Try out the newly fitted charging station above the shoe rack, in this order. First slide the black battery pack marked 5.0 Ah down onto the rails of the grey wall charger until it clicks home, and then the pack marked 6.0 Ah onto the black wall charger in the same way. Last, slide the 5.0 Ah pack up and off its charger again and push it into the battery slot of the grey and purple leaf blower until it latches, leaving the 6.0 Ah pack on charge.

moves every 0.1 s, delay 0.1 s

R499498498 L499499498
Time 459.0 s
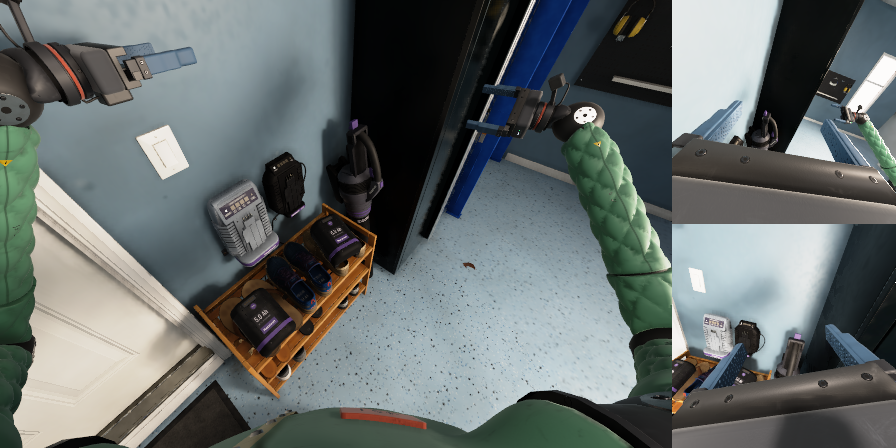C550 R587580417416507554547460579110e655634277 L431535366557507582582490443110e338630276

R494501497499499500500
R486507495498499500500
R474515492496498499500
R463522489494496499500
R456526487492495499500
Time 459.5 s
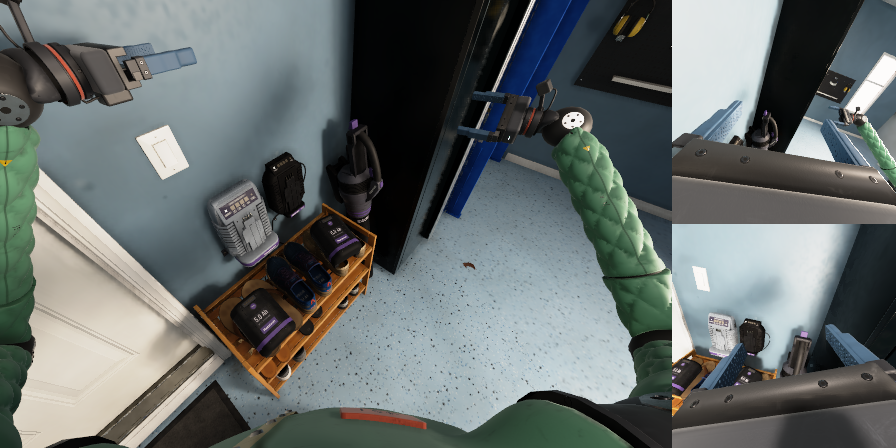C550 R577586414414511551544464582110e654634277 L431535366557507582582490443110e338630276

R453529485492495499500
R454528485492495499500
R453529485492494499500
R453529486492494499500
R454529486492495499500e484512511
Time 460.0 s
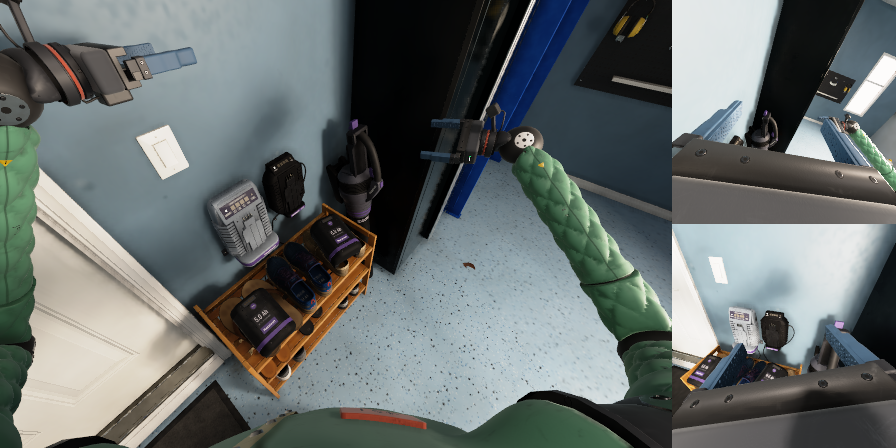C550 R553602408410519540535476591110e651638278 L431535366557507582582490443110e338630276

R454528485491495500500
R455528485492495499500
R455528485492495499500
R455529486492495499500
R455528486492495499500
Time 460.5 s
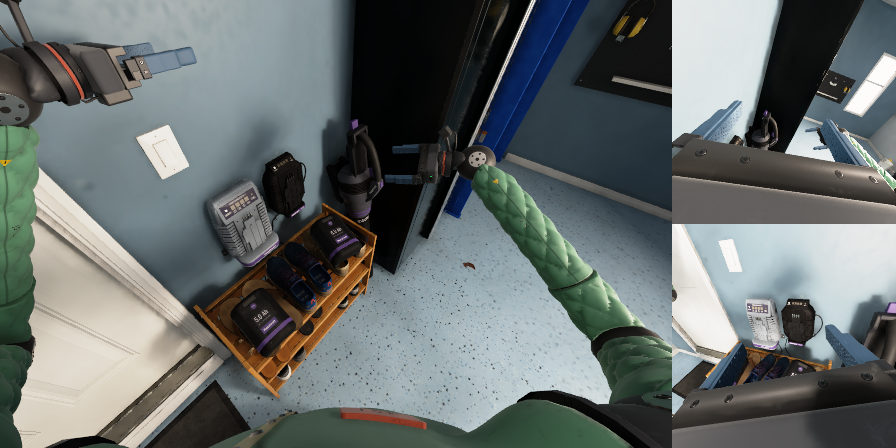C550 R529617400407525528527490596110e643643283 L431535366557507582582490443110e338630276

R455528486492495499500
R454529485491495499500
R456528485492495499500e471516513
R456528485492495499500
R454528485492495499500
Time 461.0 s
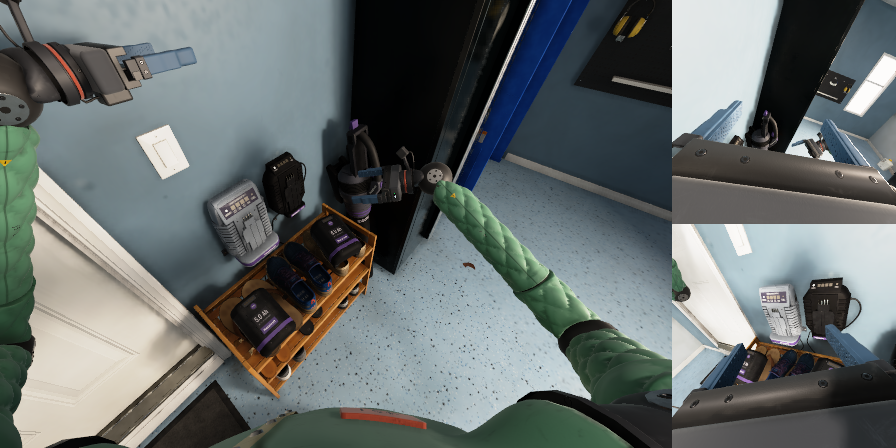C550 R506633393406529516518505598110e631651288 L431535366557507582582490443110e339630276

R455528486492495499500
R455529486492495499500
R455528485492495500500
R455528486492495500500 L501498499
R457527486492495499500
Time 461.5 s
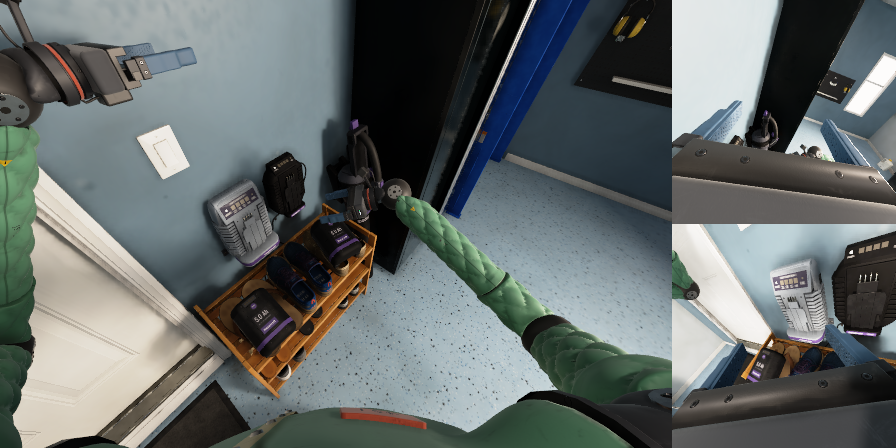C550 R482648386405531503509519598110e617658293 L431535366557507582582490443110e339630276

R458527486492495499500
R465522488493496499500
R475516491495497499500e475508506
R487508495
R495503497499499500500
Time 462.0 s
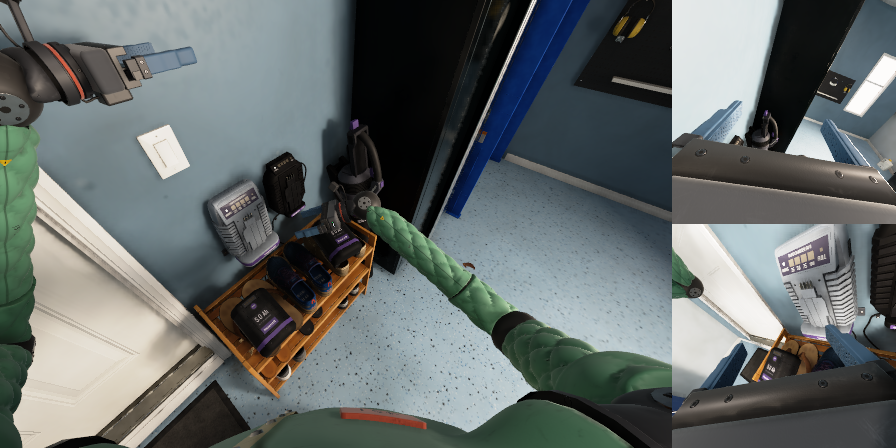C550 R466659381406533493503529596110e605662296 L431535366557507582582490443110e339630276

hold
R501498499
hold
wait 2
R502497498
hold
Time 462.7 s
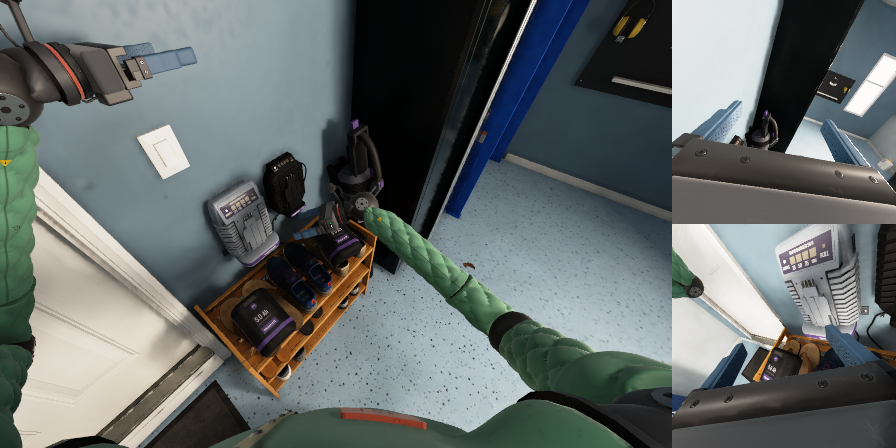C550 R465659381406533493503529596110e605662296 L431535366557507582582490443110e339630276

hold
hold
hold
L503500499
L506502499501502500500
L509504499502504500500e502505496
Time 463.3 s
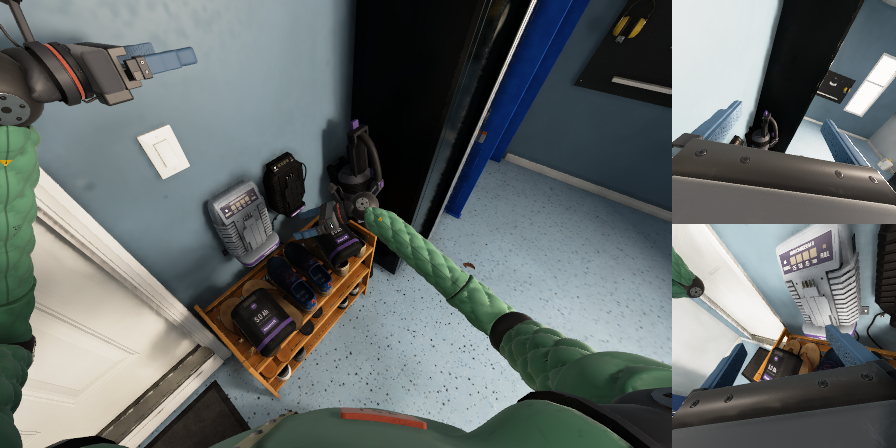C550 R466659381406533493503529596110e605662296 L432535366558507581582490443110e340631276

L513507500503505501500e501505494
L517510500504507501500e502507493
L520513499505508500500e503510491
L523516499506509499500e503511488
L524518499508510498500e503512486
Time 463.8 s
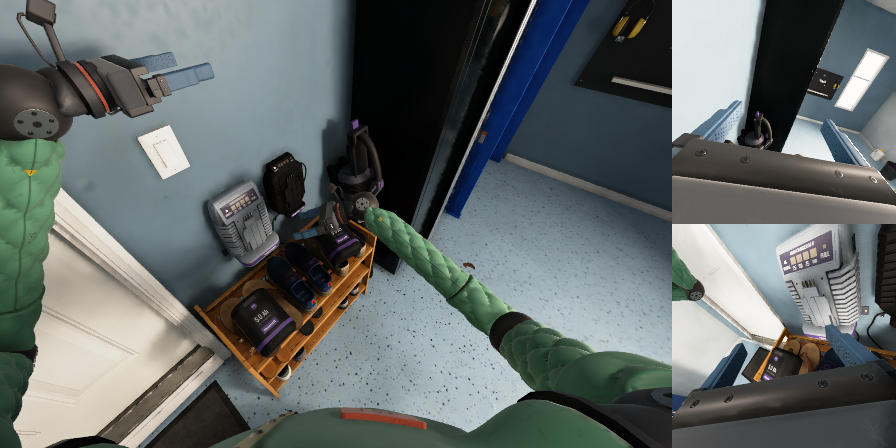C550 R466659381406533493503529596110e605662296 L439541367567502575574494434110e340634271

L524520498509510497500e504513484
L524522498509509496500e504513483
L524523497509508494500e504513482
L522526497510507492500e504513479
L518527497510504491500e504513478
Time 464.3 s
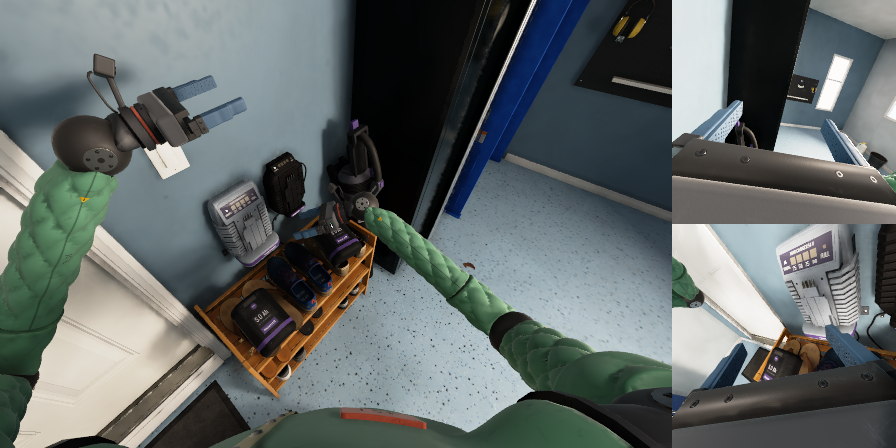C550 R466659381406533493503529596110e605662296 L451553366577486562563500422110e342641261

L514529498509501490500e504512477
L510532499508498489500e504512476
L506536500507495489500e503511476
L502539501506491489500e503510475
L499544501504487489500e503509475
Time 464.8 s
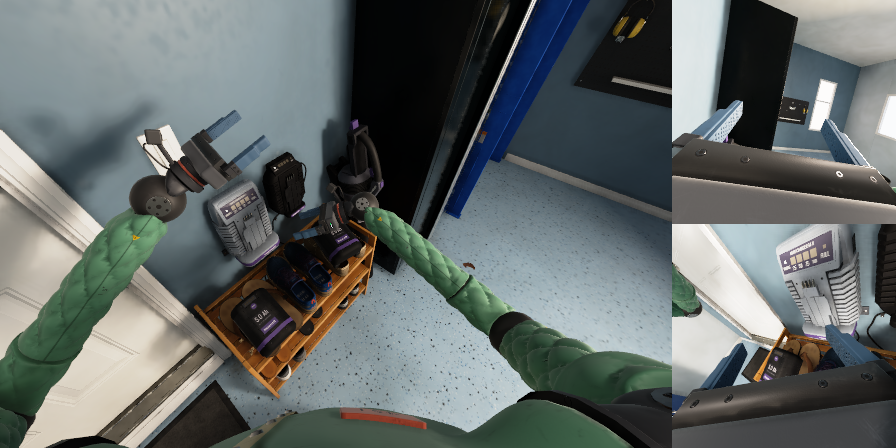C550 R466659381406533493503529596110e605662296 L455570367571462560565501424110e344648247

L495549501501484490500e504509475
L492554500499482492500e505510474
L488558499497480495500e506509474
L486562496495479497500e506508474
L485567493492478499500e505507474
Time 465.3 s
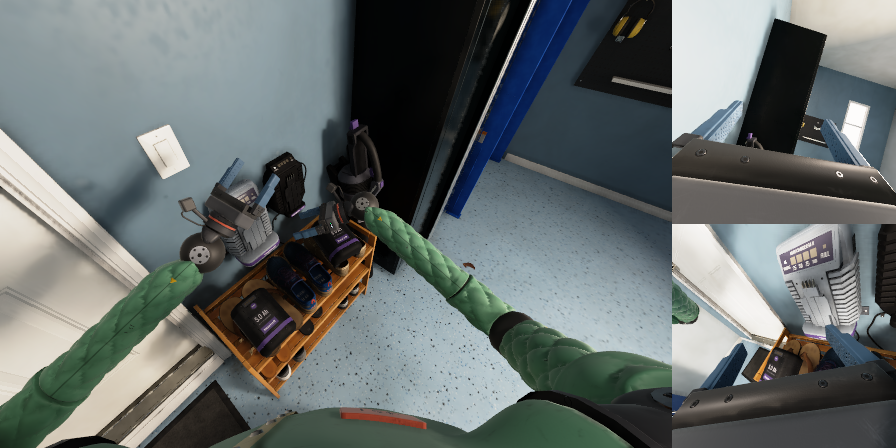C550 R466659381406533493503529596110e605662296 L451598367543454578584490447110e345651232

L485568489490478501500e505506476
L485565485489479503500e505505478
L485566481488480504500e505504478
L486564478487481506500e505503480
L488558477487484507500e504503482
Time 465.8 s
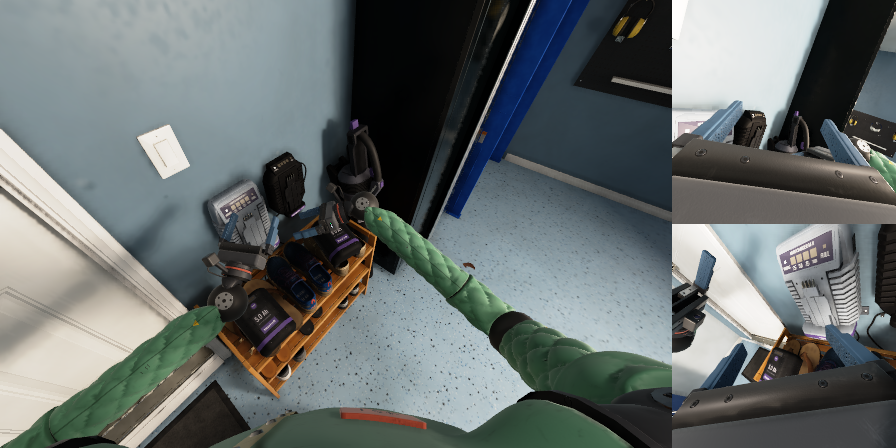C550 R465659382406533493503529596110e604662297 L442634360511472595598487484110e347653219

L489552476487486507500e504503484
L490545477488488506500e504502487
L493537479490490506500e504501490
L494531481491492505500e503501492
L496523484493494504500e503502494
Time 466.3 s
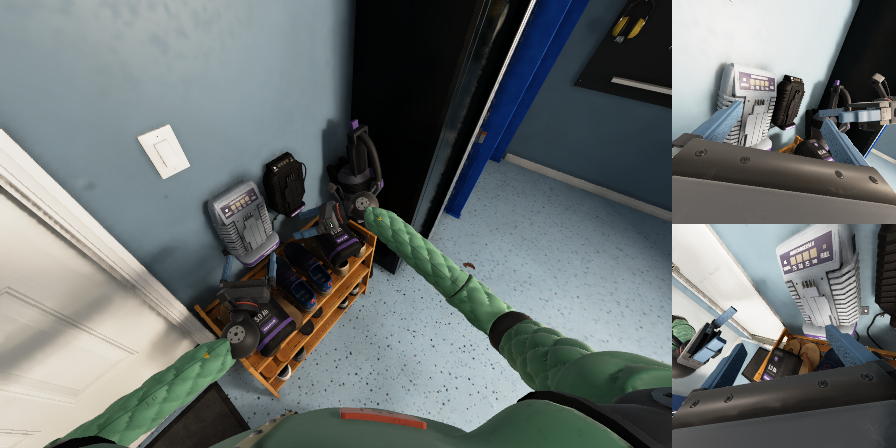C550 R465659382406533493503529596110e604662297 L437659349492492599600499508110e348653211

L497514489496496503500e502502497
L499506494498498502500e502501500
Le501501502
hold
hold
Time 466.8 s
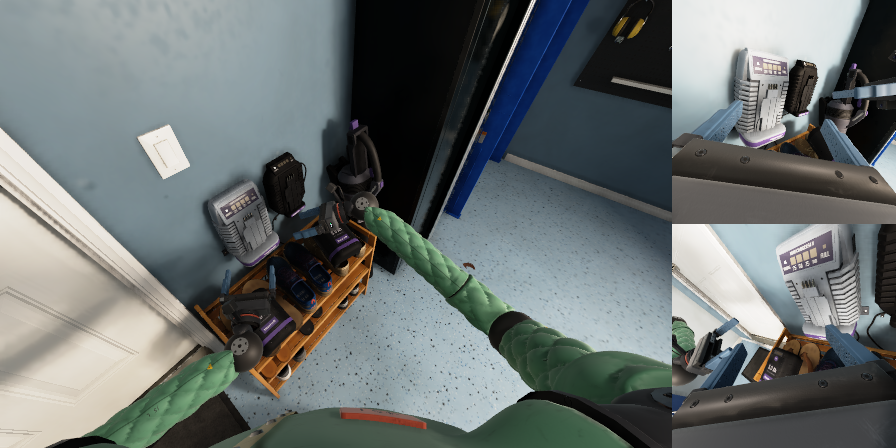C550 R465659382406533493503529596110e604662297 L435664346487497599599503513110e348653209

hold
hold
hold
L502498499
L502497499
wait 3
R500503496498500498500 L501503495498500497500
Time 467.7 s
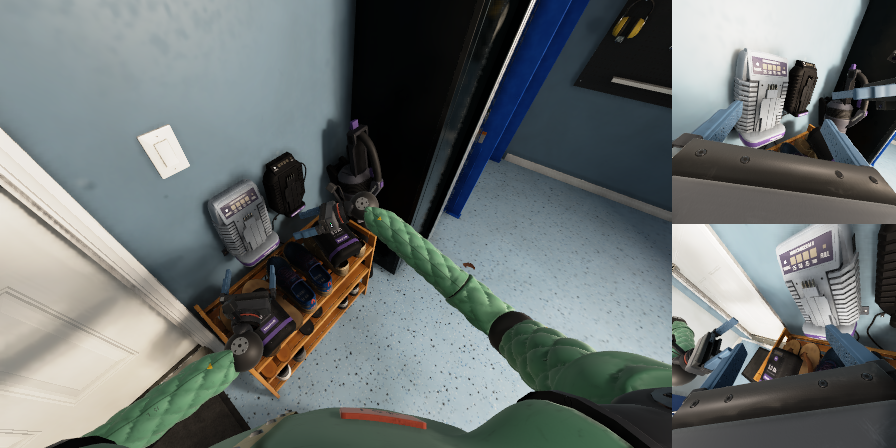C550 R465659382406533493503529596110e604662297 L436664346487497599599503513110e348653209

R498507491496500495500 L501507491495500494500
R496513485493501491500 L500512487492500491500
R495517481490501489500 L499517484490501489500
R493521478488501487500 L498520482489501488500
R492522477488500486500 L498521482488501487500
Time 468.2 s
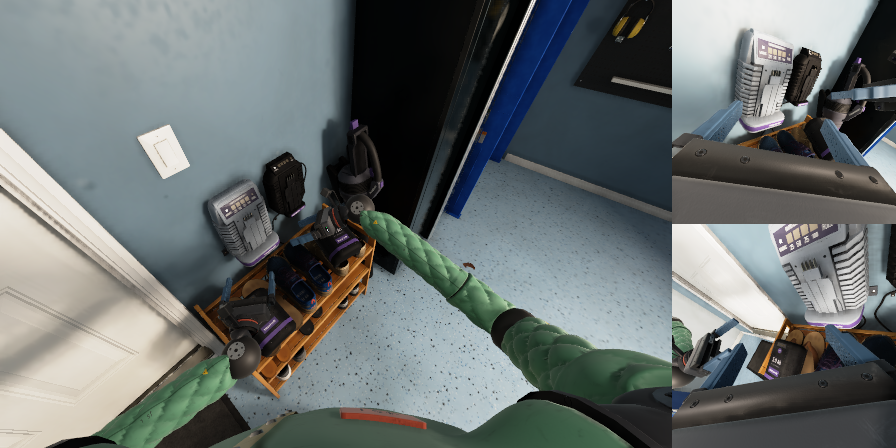C550 R463665376411544489508540591110e605660299 L435670340489511599599490513110e345650204

R492522478488500486500 L498521482487501486500
R493522479488501486500 L497521483487501486500
R492523478487501486500 L497521483488500486500
R492523478487501486500 L497521483488500487500
R491523478488500486500 L497521482487501487500
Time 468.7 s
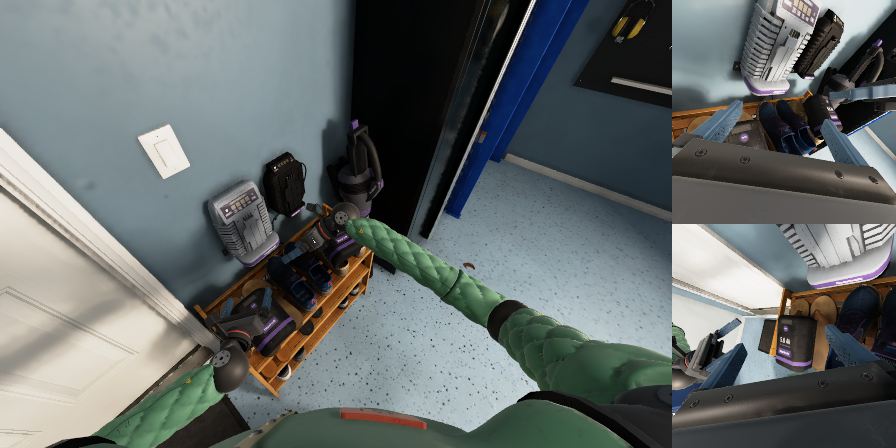C550 R459678365424561478522556580110e602659304 L433682331495534594594469516110e340644200

R491523478488500486500 L496521483487501486500
R491524478488500486500 L495522483488501486500
R492523480488501486500e479503507 L496522484488501487500
R491524480488501486500 L496522484487501487500
R491524479488500487500 L496522484488501487500
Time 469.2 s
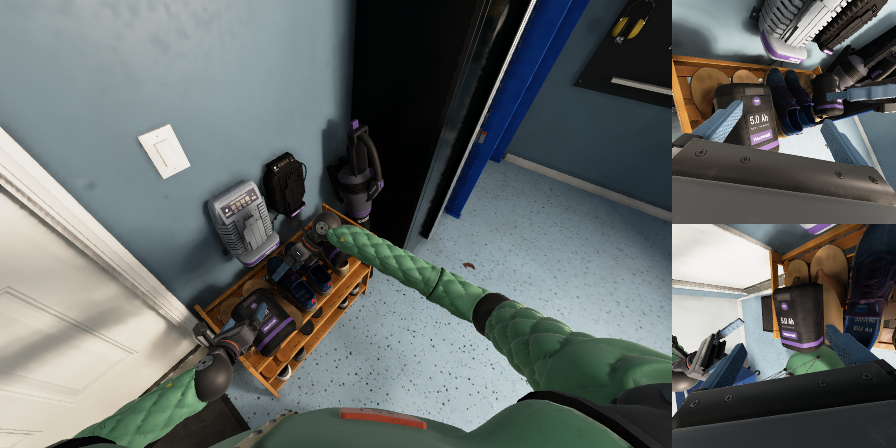C550 R454691354440572464538565566110e593660308 L431694323508554584584451524110e332634199

R492524480489500487500 L496522484488501487500
R493523481489501487500 L496521485489501487500
R494517485492501490500 L497516489491501490500
R496511490494500494500 L498510492494501494500
R498505494497500497500 L500504496497500497500
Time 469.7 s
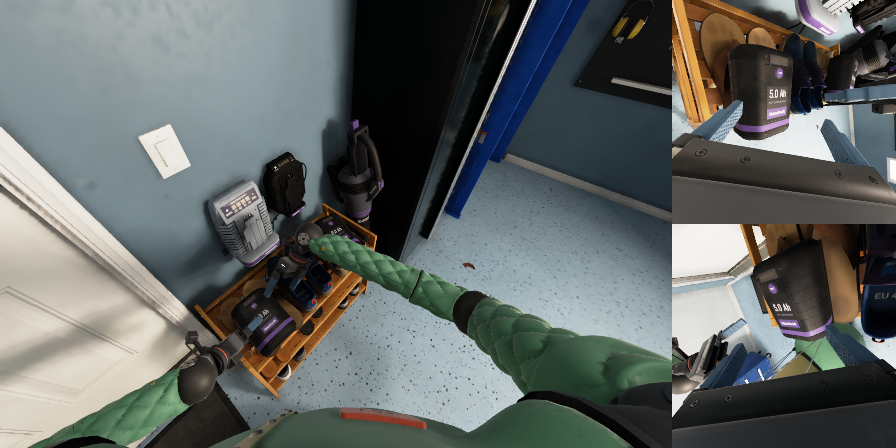C550 R450703345455575451552566553110e584661310 L429704316522566572573440533110e327627200

hold
hold
hold
R497505499501499501500 L501505503500500501500
R492513498501499502500 L501513507501500502500
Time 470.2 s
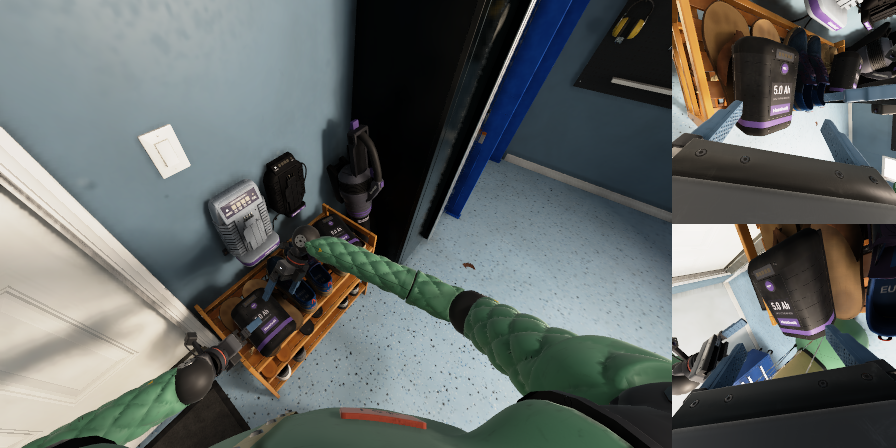C550 R449704344456575450553566552110e583661310 L429705316523566571572439534110e327627200

R487522497501500503500 L502521513501500504500
R484527496502500504500 L503526516501500504500
R484529496502500504500 L502528515501500504500
R488526498 L500527510
R492522500e483506494 L499522507501500501500
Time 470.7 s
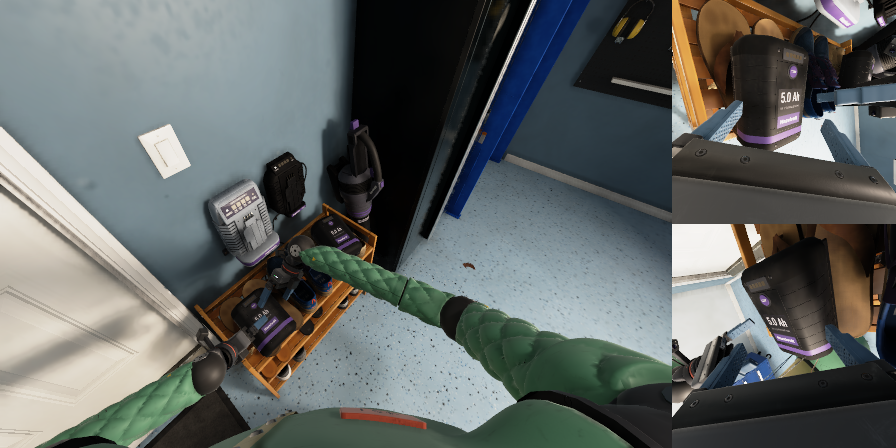C550 R442717343453573451549568554110e576665307 L430718323519567572575443533110e334637203

R494519500e484505496 L498519506
R495516500 L499516504
R496512500 L499512503
R496507498 L502507503
R496502496 L504502504
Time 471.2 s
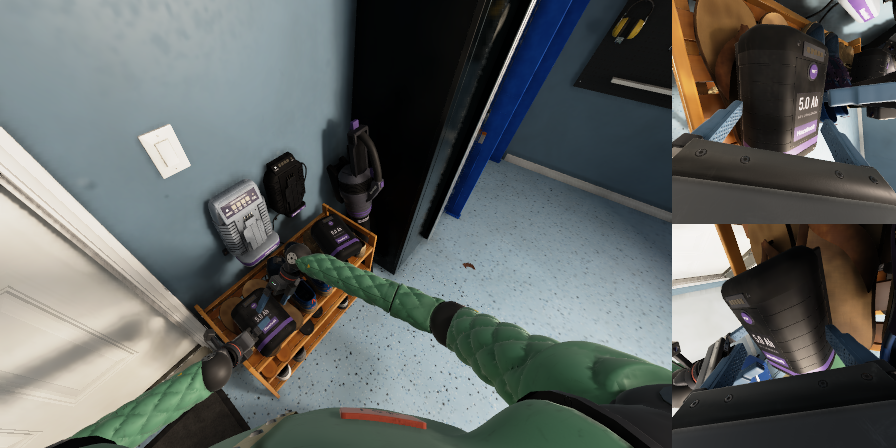C550 R439726343453573451549568554110e571666305 L429727326519566573575443533110e338642204

R496499494500500501500 L506499505
R496498494 L506498505
R495498493 L506498505
R493498491 L508498506
R492498490 L509498507
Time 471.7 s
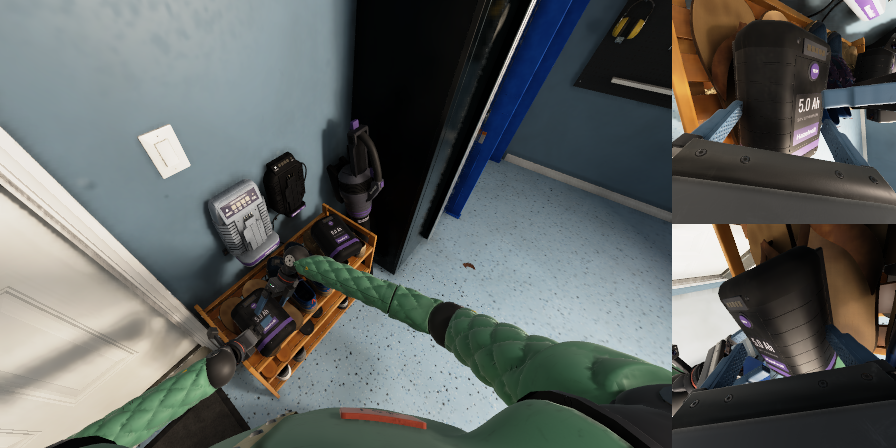C550 R438727342453575452550567555110e571666305 L430728327516568572576445535110e339643206

R491497488 L510497508
R490496488 L511497509
R489496487 L512497510
R489496486 L512496510
L512496510
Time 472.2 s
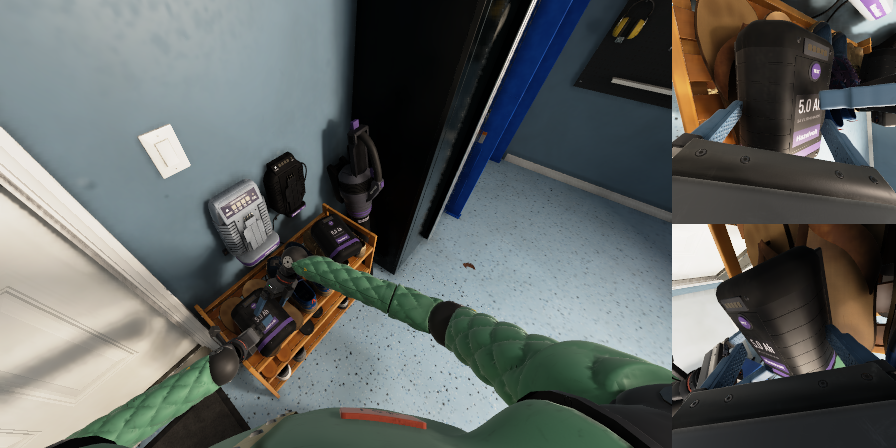C550 R437727342455577454552564557110e571666305 L430729327513570570577448538110e339644207

R489496486
hold
hold
R489491486 L513491509
R490486485 L514486509
R491480485 L514480509
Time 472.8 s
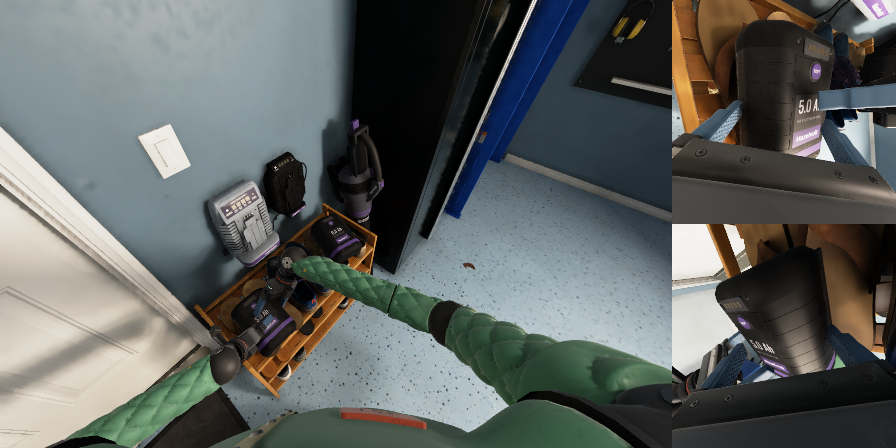C550 R438726341456577455552563557110e572666305 L431728327513570570576448538110e339644207

R491477484 L514476508
R491476484 L514475508
R491478484 L514476508
R490481485 L514479509
R489484486 L513482509
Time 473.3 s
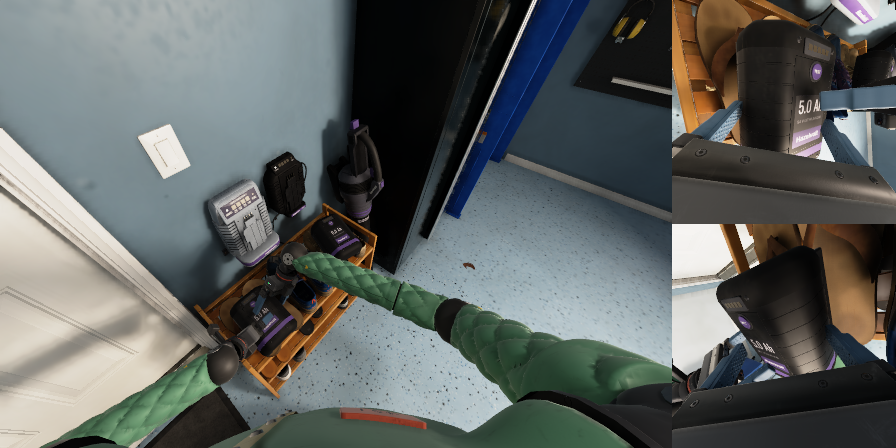C550 R439718340456578455553563557110e576664307 L432720326513570570576448539110e337641207

R489489486 L512486510
hold
hold
hold
R488492486495500507500 L512490510507504497500
R489489487496499508500 L513488511507504498500
